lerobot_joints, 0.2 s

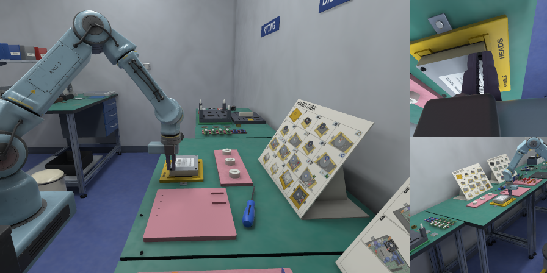R joints 37 40 -31 114 24 42 80, 290 -404 872, 0 0 -100, 5 100 0, 5. Torso joints 505. Base. Camera -508 -496 1219, 96 -3 -29, -3 -100 0
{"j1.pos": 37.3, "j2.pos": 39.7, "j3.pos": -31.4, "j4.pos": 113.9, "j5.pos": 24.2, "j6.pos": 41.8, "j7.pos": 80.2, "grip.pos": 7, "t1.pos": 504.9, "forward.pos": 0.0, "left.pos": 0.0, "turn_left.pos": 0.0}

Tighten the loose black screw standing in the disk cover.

{"j1.pos": 31.5, "j2.pos": 42.6, "j3.pos": -39.9, "j4.pos": 114.2, "j5.pos": 31.6, "j6.pos": 46.2, "j7.pos": 100.4, "grip.pos": 0, "t1.pos": 504.8, "forward.pos": 0.1, "left.pos": 0.0, "turn_left.pos": 0.0}
